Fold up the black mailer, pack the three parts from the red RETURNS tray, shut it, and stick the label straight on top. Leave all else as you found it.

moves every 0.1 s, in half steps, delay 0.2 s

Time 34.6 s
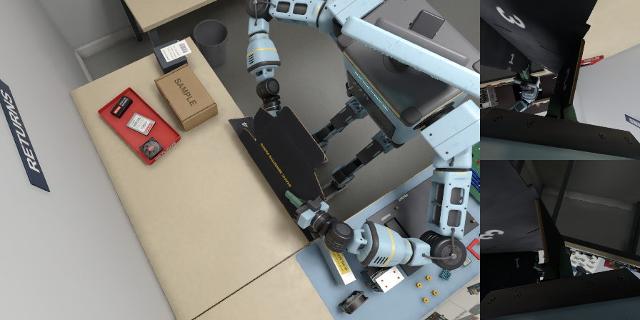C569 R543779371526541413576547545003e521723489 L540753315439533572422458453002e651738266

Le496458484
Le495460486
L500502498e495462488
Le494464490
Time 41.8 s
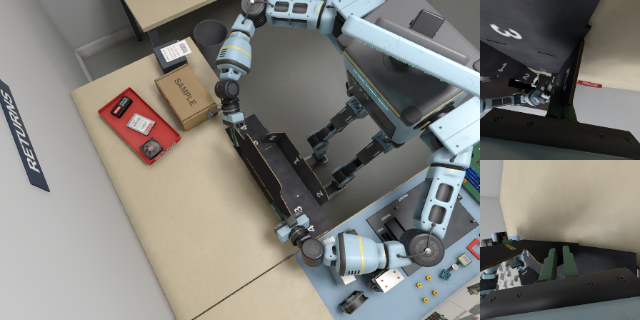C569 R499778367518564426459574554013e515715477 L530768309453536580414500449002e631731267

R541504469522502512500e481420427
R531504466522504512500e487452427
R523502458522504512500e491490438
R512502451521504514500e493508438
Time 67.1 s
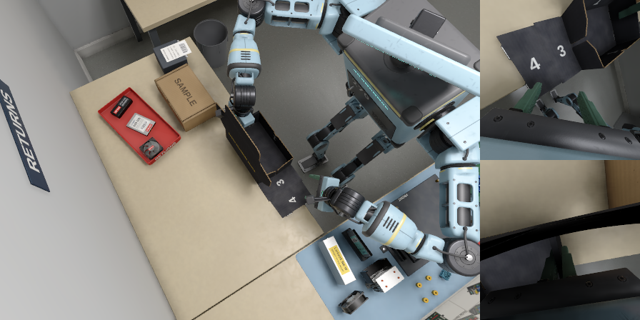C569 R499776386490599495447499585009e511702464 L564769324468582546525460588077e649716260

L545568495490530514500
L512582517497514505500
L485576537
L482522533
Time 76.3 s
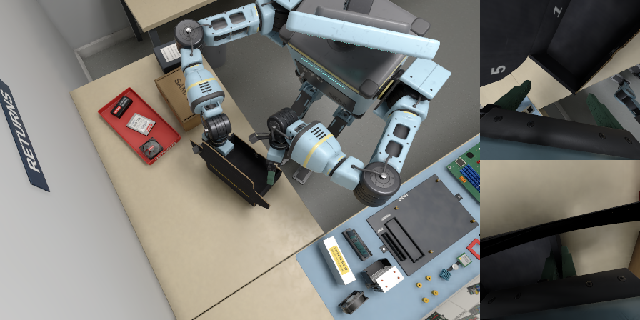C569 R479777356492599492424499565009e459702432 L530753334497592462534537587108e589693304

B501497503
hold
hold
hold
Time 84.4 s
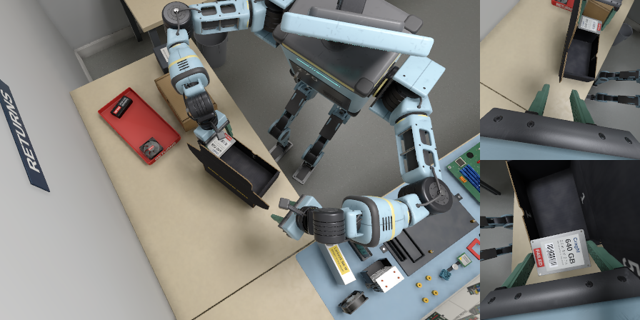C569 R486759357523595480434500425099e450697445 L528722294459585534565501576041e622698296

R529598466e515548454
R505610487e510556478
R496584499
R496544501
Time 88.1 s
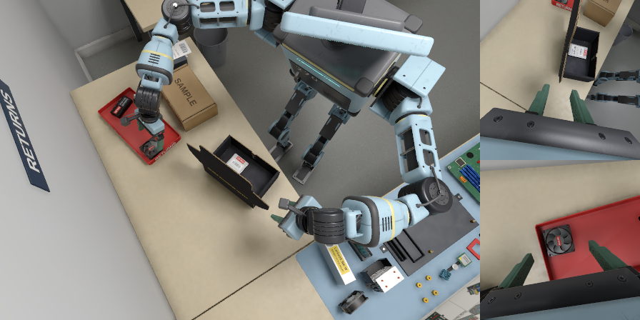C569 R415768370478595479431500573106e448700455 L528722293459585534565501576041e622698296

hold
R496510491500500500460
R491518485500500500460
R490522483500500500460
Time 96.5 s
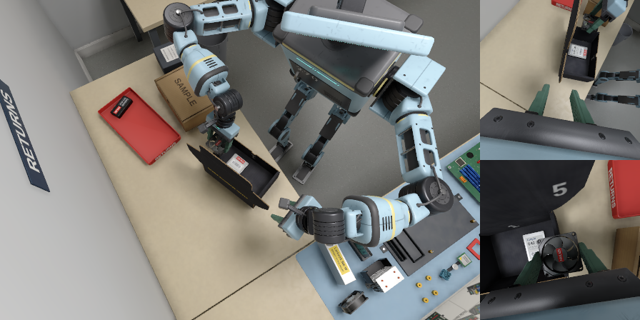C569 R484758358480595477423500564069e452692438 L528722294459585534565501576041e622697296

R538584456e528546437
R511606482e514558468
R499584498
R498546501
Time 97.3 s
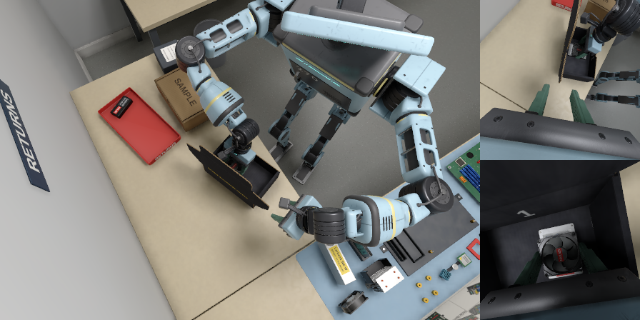C569 R496781346481595476423501563069e460704417 L528722294459585534565501576041e622697296

R500502502501500502513
hold
hold
hold
hold
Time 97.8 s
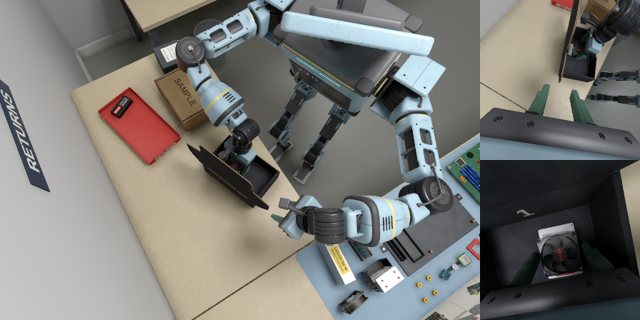C569 R496781346481595476423500563082e461704417 L528722294459585534565501576041e622697296

hold
R500470500
R502414500
R487388517498498500500e486434534
R464404545498496501500
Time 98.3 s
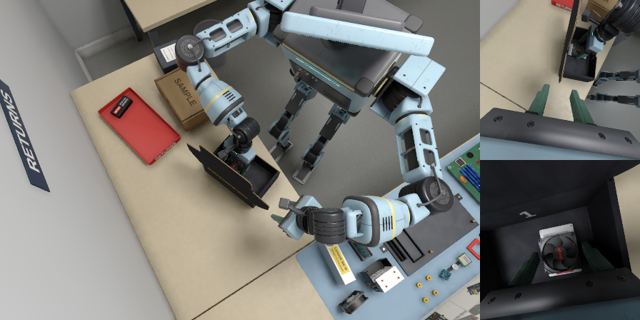C569 R496779346480595476423500563082e460703417 L528722294459585534565501576041e622697296

R436440569497494503500
R414474582495492503500
R400492587493492502500e463504641
R398500588495492503500e477504641
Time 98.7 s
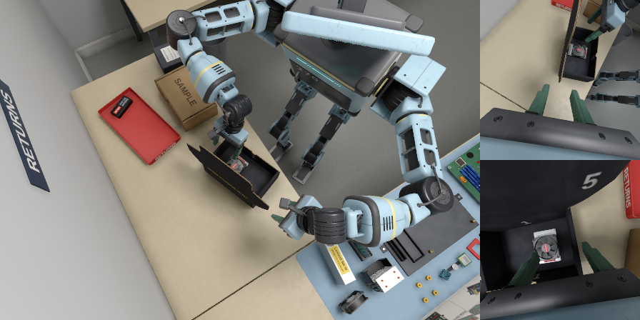C569 R488759354480594474421500561082e455692431 L528722294459585534565501576041e622697296

R396500586495492503500
R397500584493494502500
R394504585495494503500
R390500580495494503500
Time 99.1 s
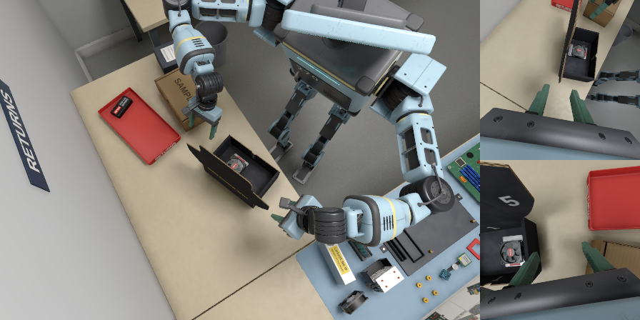C569 R465758373479592468417501556082e449694462 L528721294459585533565501576041e622697296

R387502573495494503500
R385502566
R381502563498498501500
R380502561498496501500
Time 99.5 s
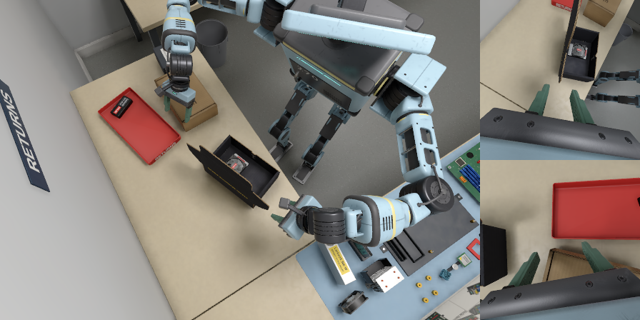C569 R441758390479591464415501552082e453699487 L528722294459585534565501576041e622697296

R378502560498496501500
R378502558498498501500e502498509
R378502558497498503500e499496498
R380500559e492496484
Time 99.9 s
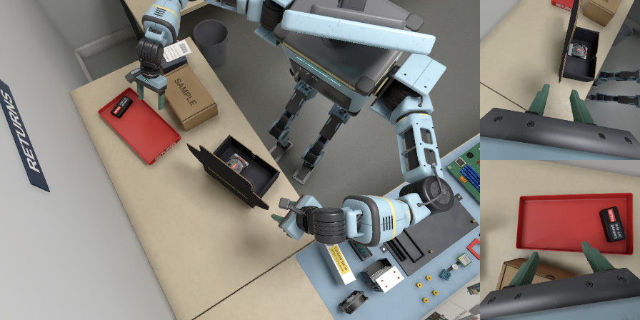C569 R411759405479590462414501550082e456701496 L528722294459585534564501576041e622697296

R388516555499498504500
R404546546499498504500
R435552531
R470528513
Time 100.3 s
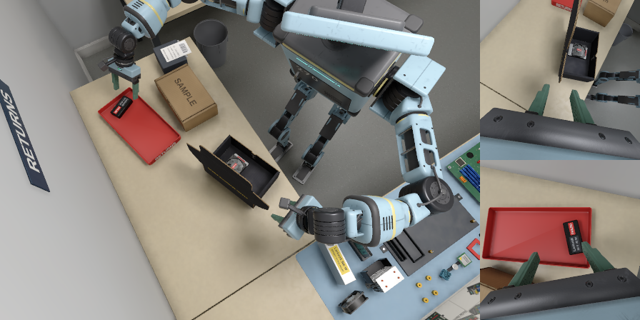C569 R386762417478589460413500549082e455701493 L528722294459585533564501576041e622697296

hold
hold
R502500500500500500500
hold
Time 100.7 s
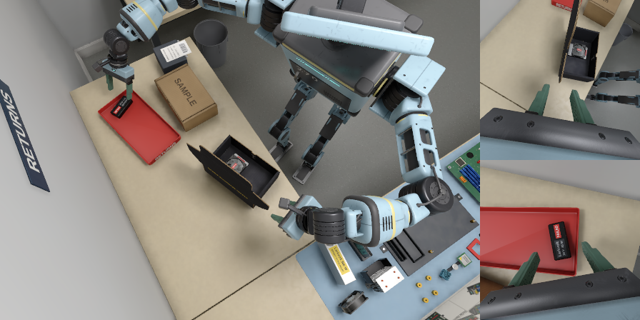C569 R380767420478589460413500549082e453703488 L528722294459585534565501576041e622697296

hold
R500500500500500500468
hold
hold
hold
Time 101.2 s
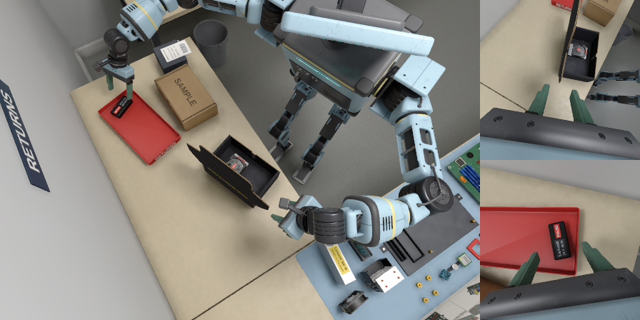C569 R380767420478589460413500549081e453703488 L528722294459585534565501576041e622697296

hold
hold
R495510488
R483526467
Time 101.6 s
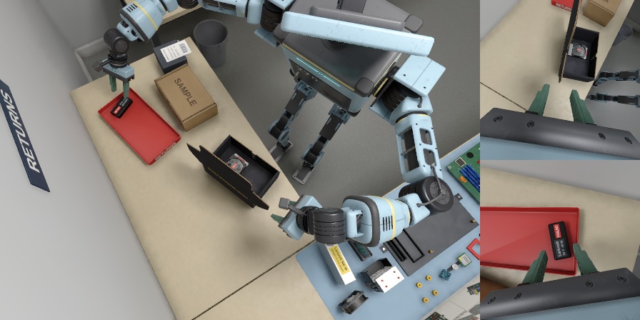C569 R380767420478589460413500549050e453703488 L528722294459585534565501576041e622697296

R481544462500502500500
R487560476
R495556495
R500538502
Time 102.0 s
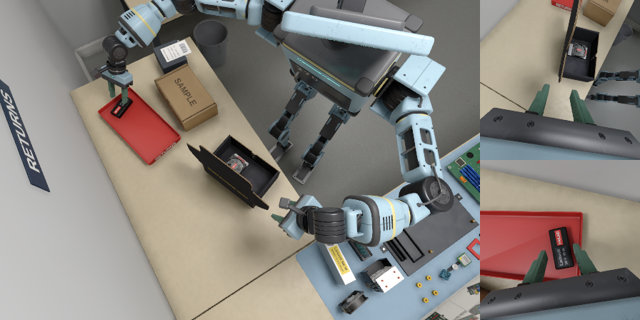C569 R377773415478589460413500549050e451705481 L528722294459585534564501576041e622697296

R500520500
hold
hold
hold
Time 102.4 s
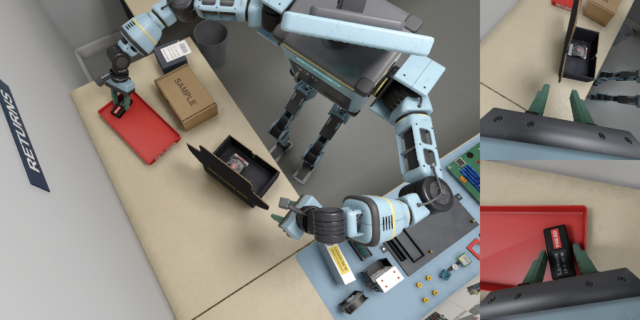C569 R377782414478589460413500549050e450709478 L528722294459585534565501576041e622697296

R500500502
hold
R500500500500500500485
hold
hold
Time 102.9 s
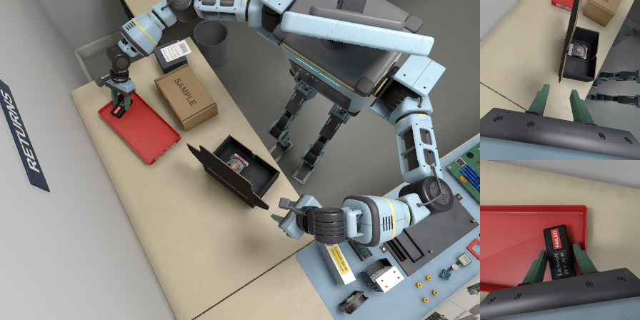C569 R377782414478589460413500549050e450709478 L528722294459585534565501576041e622697296

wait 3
R500498500
R500486500
R500468500
R505438497e504472517
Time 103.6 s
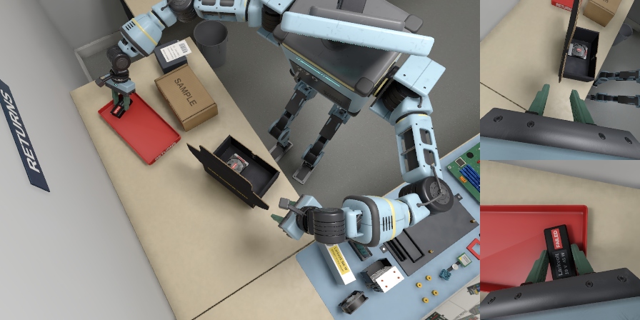C569 R377782414478589461413500549043e450709478 L528722294459585534565501576041e622697296

R516414496e504464526
R536412488e508462535
R554428482
R539458485
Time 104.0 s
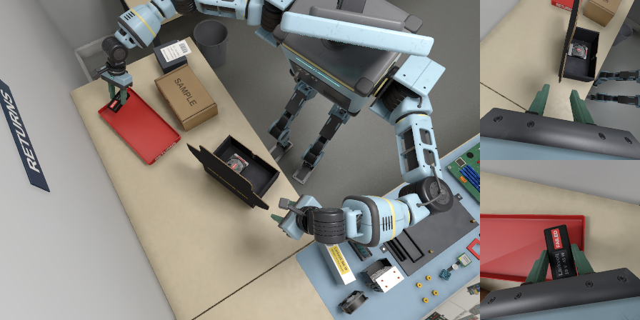C569 R379767413477589461413500549043e451704482 L528722294459585534565501576041e622697296

R514486495
hold
hold
hold
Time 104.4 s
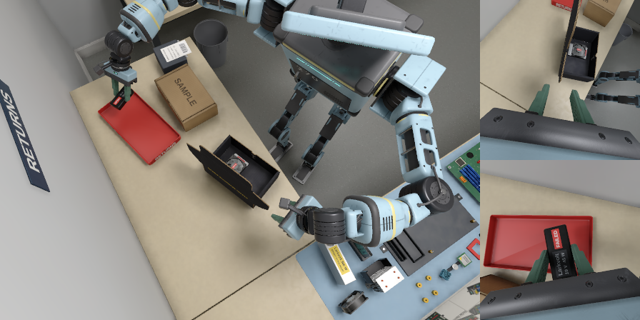C569 R385759411477589460413500549043e453700487 L528722294459585534565501576041e622697296

hold
R550500480500502500500
R603500460500504498500
R625496453502504500500
R623494454500504500500
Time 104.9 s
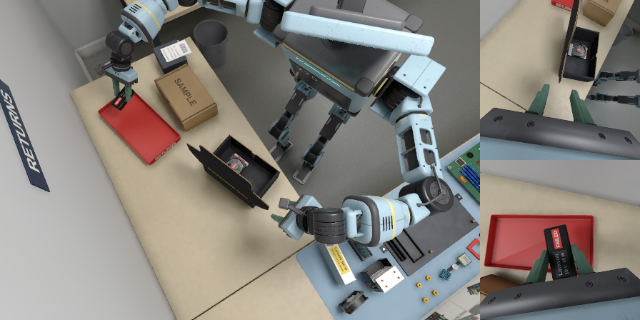C569 R389760410477589461413500550043e453700489 L528722294459585534565501576041e622697296

R621496454500504498500
R621498454500504498500e496490493
R621498452500506500500
R619496451500506500500
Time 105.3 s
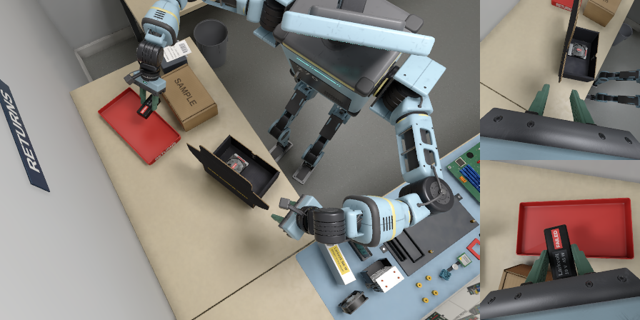C569 R413759401476589461415500552043e455700494 L528722294459585534565501576041e622697296

R616498446500506498500
R612498439502506499500e477482426
R606500429502506500500e476478399
R602498422500506500500e481478384 Le498508500
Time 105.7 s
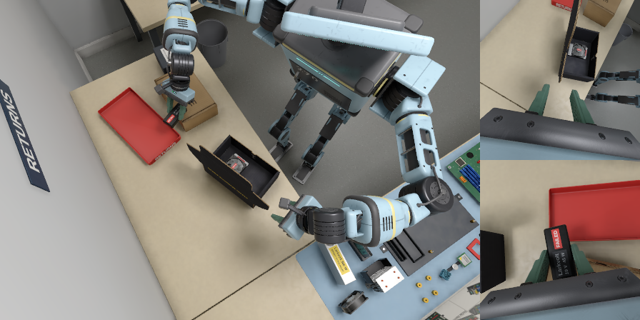C569 R442758389474589462417500556043e452698487 L528722294459585534565501576041e622697296

R600500422500508500500e491486372
R596494419498508500500e502482367
R598506419500506500500e511488365
R597498417500504500500e526494362 L498504501
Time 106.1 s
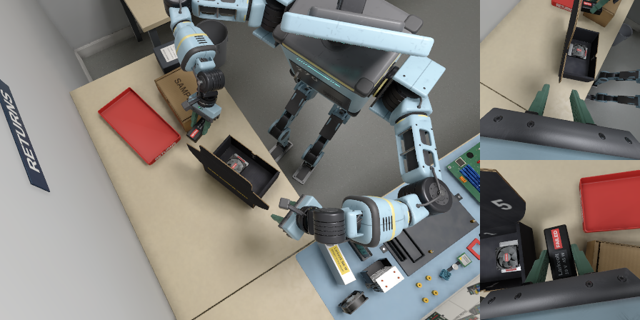C569 R466757372472589464420500560043e449693462 L528721294459585533565501576041e622698296

R597498415e536496365 L486534515500498502500e498508500
R595500414500502500500e548498372 L474568529
R594500412e557502380 L465582533
R593504414e565506388 L464576530500498500500
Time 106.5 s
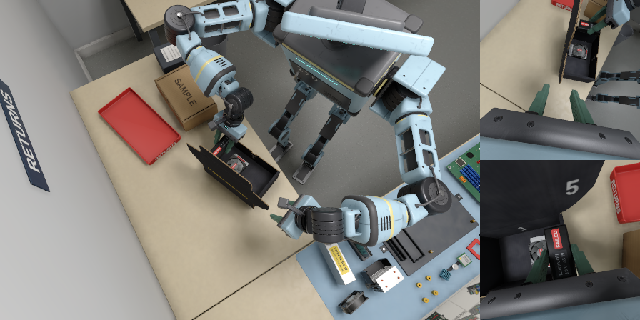C569 R488758355472589465422500563043e454692432 L527725295459585533564501577041e622699295

R586526420e565518403 L479548519
R571552429498498501500e564536417
R542588455e542556448 L500500502
R513608483e520566476 L500500500
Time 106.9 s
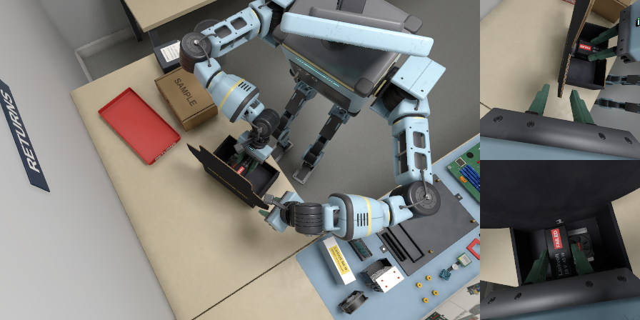C569 R508761337472589466423500564043e468694408 L520740301458585533563501578041e618705296

R497586497e508550492
R496546501500500500500
R498516501
R500506502
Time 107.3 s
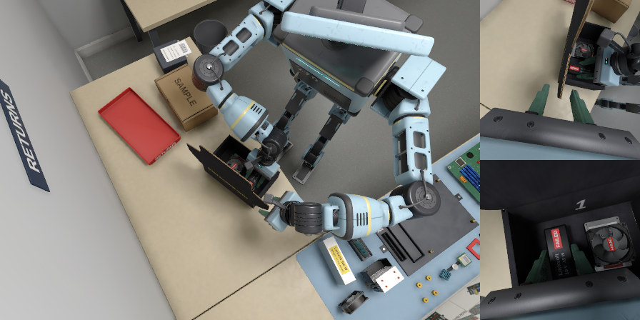C569 R514780330471589465422500563043e475705400 L520740301458585533563501578041e619705296

hold
hold
R500506502502500500513 L500500500500500500460
hold
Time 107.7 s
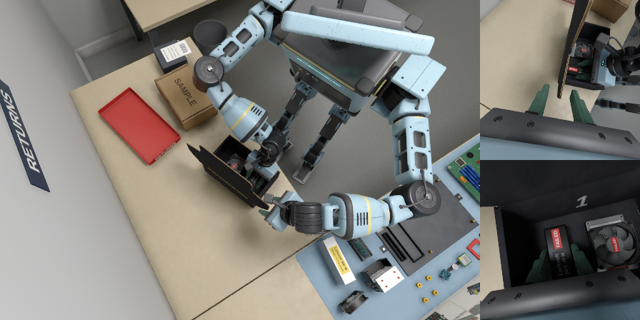C569 R514781330471589464423501563043e475707400 L520740301458585533563501578041e619705296

hold
hold
hold
hold
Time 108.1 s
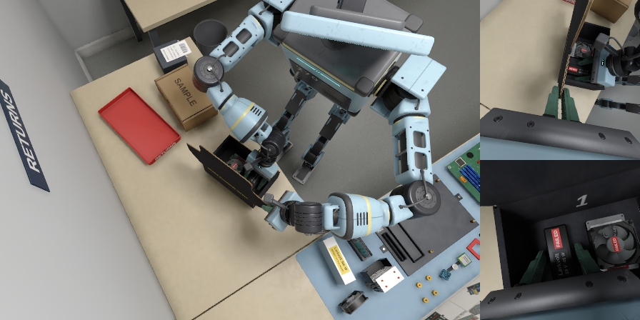C569 R514782330472589464423501563056e475707400 L520740301458585533563501578008e619705296

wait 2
R498476501
R500428502
R503390503501492504500e491430510
R507382506504480509500e495420511
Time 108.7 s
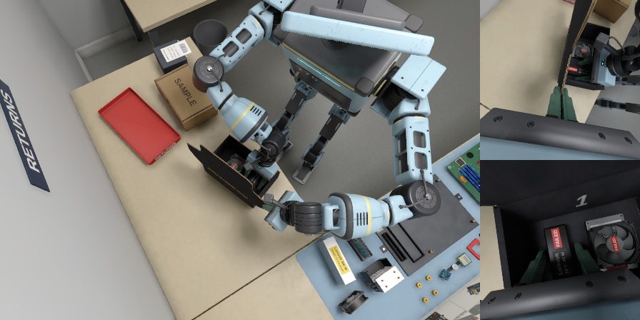C569 R514780331472589465423501563056e475706400 L520740301458585533563501578002e619705296

R509390504506462518500e501422511
R514406501507438529500e503430513
R515418499510422535500e504432517 Le500496500
R515422498512418536500e501436523
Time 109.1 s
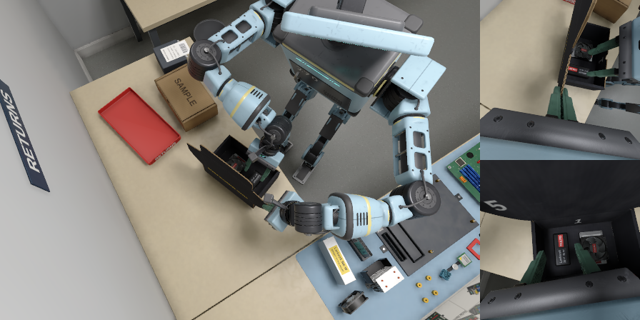C569 R515756331471588462414493550056e473690402 L520740301458585533563501578002e619705296

R510418492510420535500e500442527
R504408483510420535500e501440531
R499402471510424533500
R492394459509430531500
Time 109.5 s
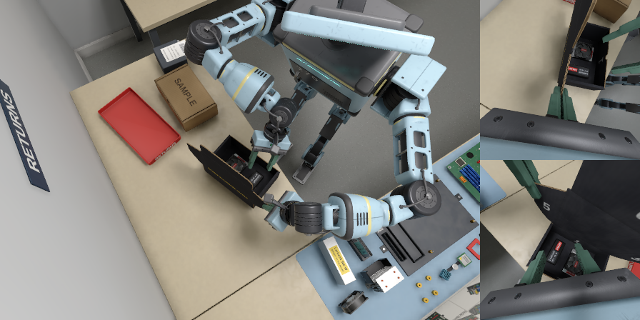C569 R518738331474583450406466493056e474676407 L520740301458585533563501578002e619704296

R483398451508438527500
R473400444504446524500e511474507
R460416437504462517500e516484494
R446434425502480509500e520500478
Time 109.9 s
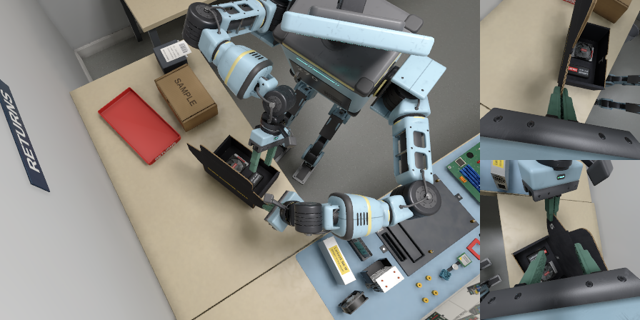C569 R516715322483581443433448447056e474667412 L520740301458585533563501578002e619705296

R441466423e521516466
R443496432500500498500e519522466
R460528453503500497500
R481558479506500493500
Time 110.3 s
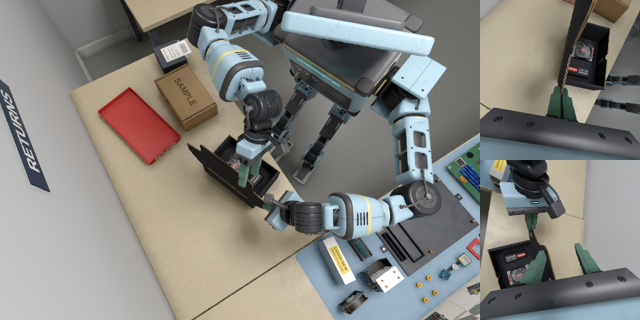C569 R505701307486581442448445435056e479666408 L520740301458585533563501578002e619705296

R506562508510500492500
R526538535513500491500
R540524547515500487500 L500500500
R541532549520500484500e493504504
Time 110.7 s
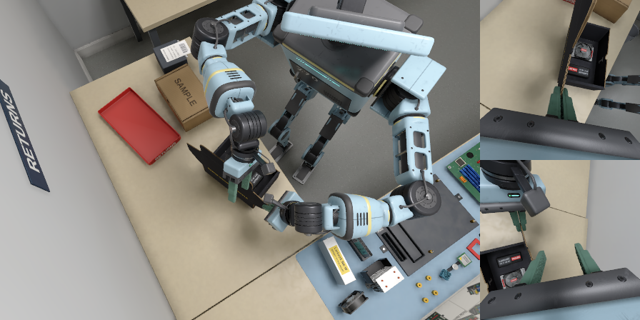C569 R501711302490584447445451432056e479673403 L520740301458585533563501578002e619705296

R534546539523500481500e495516497
R524560527526500480500e496530491 L499500498502498499500
R513570514526500478500e501542480
R504576501524500479500e504552474
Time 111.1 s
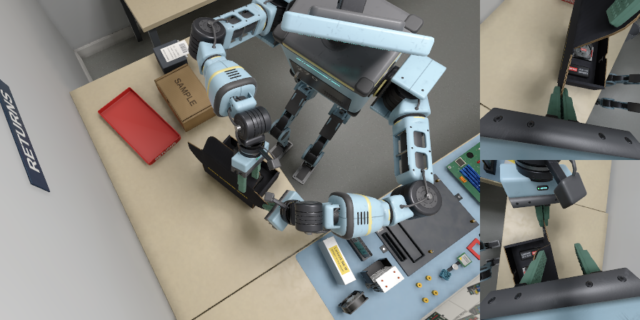C569 R508717311500591458440466427056e477675405 L520740301458585532564503577002e619705296

R498576493521500482500e509554473
R496576491518500486500e512548476
R496564493513500491500
R497532495505500495500
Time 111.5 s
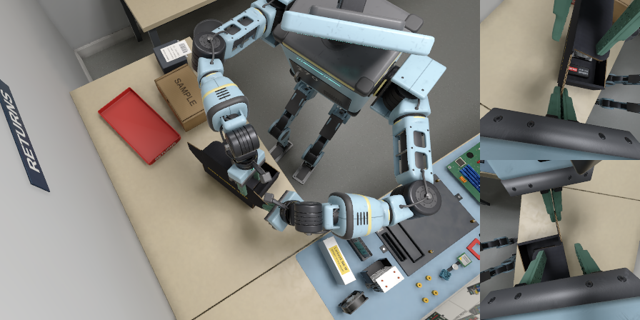C569 R509731312514596475437489423056e478684400 L520740301458585532564502577002e619705296

hold
hold
R498504500500500502460
R498504500500500502460
